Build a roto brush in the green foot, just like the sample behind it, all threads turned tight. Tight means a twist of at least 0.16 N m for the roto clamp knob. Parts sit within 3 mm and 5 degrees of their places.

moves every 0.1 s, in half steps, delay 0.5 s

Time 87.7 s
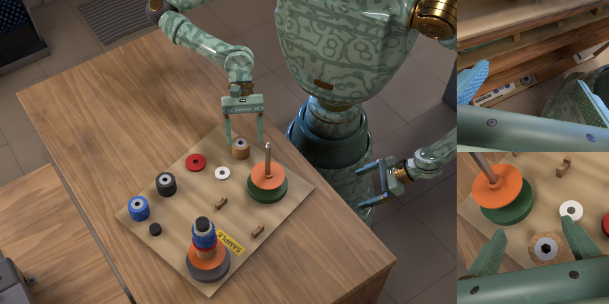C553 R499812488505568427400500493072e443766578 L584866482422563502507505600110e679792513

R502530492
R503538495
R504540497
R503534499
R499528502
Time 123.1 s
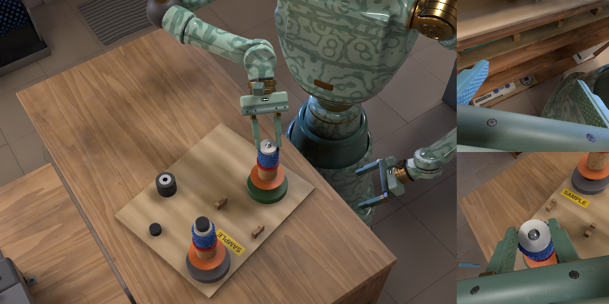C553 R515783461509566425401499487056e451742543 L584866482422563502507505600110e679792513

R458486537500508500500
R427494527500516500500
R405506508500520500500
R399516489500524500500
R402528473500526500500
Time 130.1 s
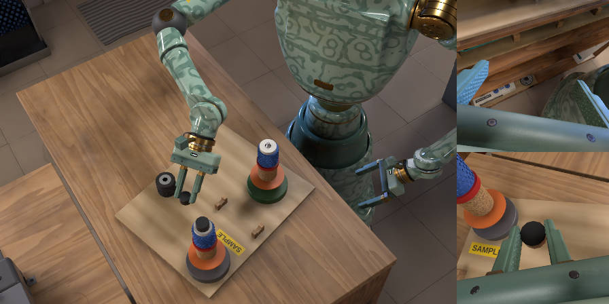C553 R467799438473564428406500535030e452752542 L584866482422563502507505600110e679792513

R592456530501478498500
R591458532500478500500
R586462530500480500500
R576468527502482501500e510470483
R557474520502486501500
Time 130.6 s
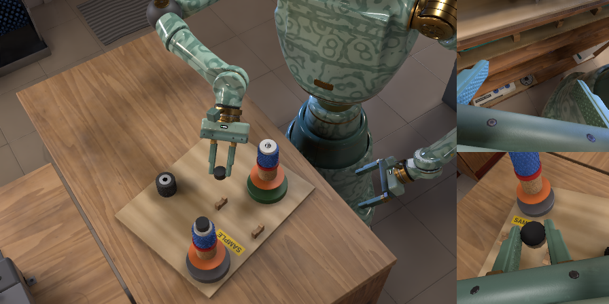C553 R490786447488564424401500515030e450745544 L584866482422563502507505600110e679792513

R538482514501490498500
R519490507
R507496503500498500500
hold
hold
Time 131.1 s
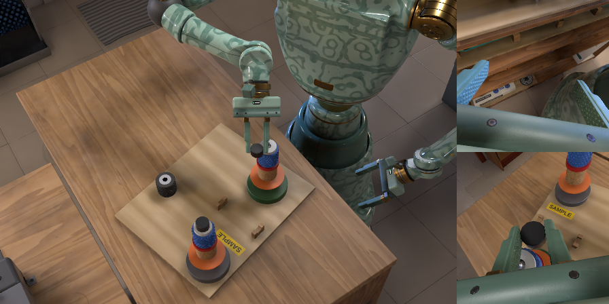C553 R511776454501565424400500498030e453738540 L584866482422563502507505600110e679792513

R505502513
R509504527
R510506529
R509508524
R505510513
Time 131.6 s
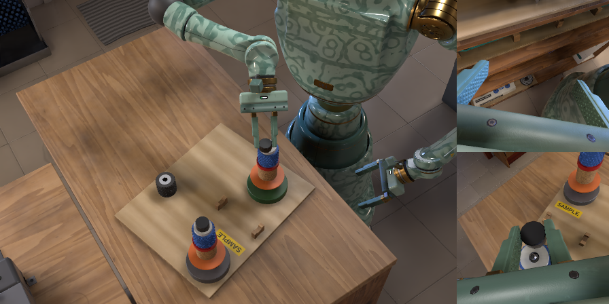C553 R513775455503565424400500496030e453737539 L584866482422563502507505600110e679792513

R501512503
R500514500
R500512500
hold
R502502501
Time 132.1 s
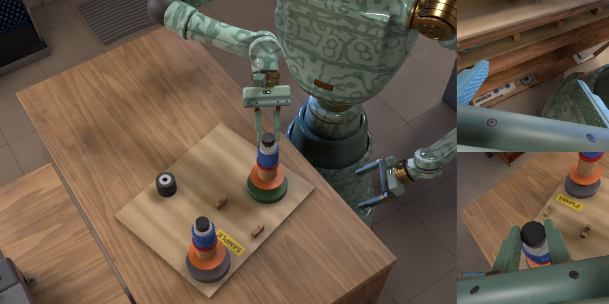C553 R515777461503565424400500496030e452738541 L584866482422563502507505600110e679792513

hold
hold
R500502500500500500523
hold
R500500500
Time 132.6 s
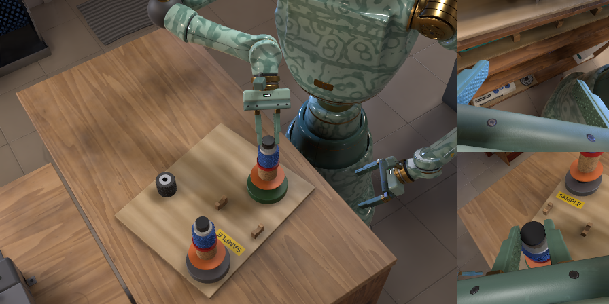C553 R515779461503565424400500496030e452740541 L584866482422563502507505600110e679792513

hold
R499494502
R499480502502498501500
R500466500506492507500
R501468503519480520500
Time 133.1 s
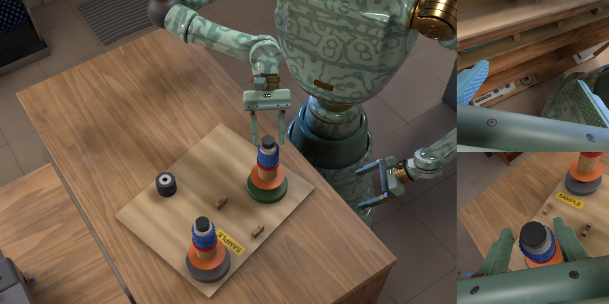C553 R515780461503565424400500496053e452740540 L584866482422563502507505600110e679792513

R500478504533466533500
R500484504541454539500
R501486507541450539500
R500484509543446536500
R500486509543442531500
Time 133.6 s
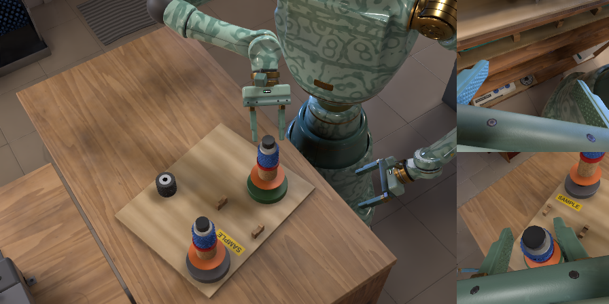C553 R515774461504570428401493488053e453733540 L584866482422563502507505600110e679792513

R502498505543438525500
R501512503545438521500
R502518501541442515500e541524455
R502516501536448508500e536546457
R501512503529458505500e533544463
